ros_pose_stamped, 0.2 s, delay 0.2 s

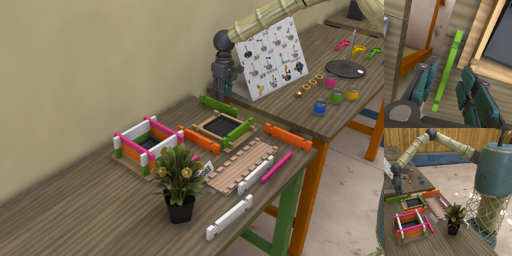R 864 -410 90, -1 0 -100, 14 99 0, 42. Base. Camera 224 890 911, 43 -70 -57, -85 -52 0
pose: {position: {x: 0.8642, y: -0.4095, z: 0.0900}, orientation: {x: -0.069, y: -0.998, z: 0.002, w: 0.005}}
gripper: {position: 0.0424}
base: {forward: 0.0000, left: 0.0000, turn_left: 0.000}

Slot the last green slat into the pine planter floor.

pose: {position: {x: 0.8682, y: -0.4107, z: 0.0832}, orientation: {x: -0.073, y: -0.997, z: 0.001, w: 0.005}}
base: {forward: 0.0001, left: 0.0000, turn_left: 0.000}
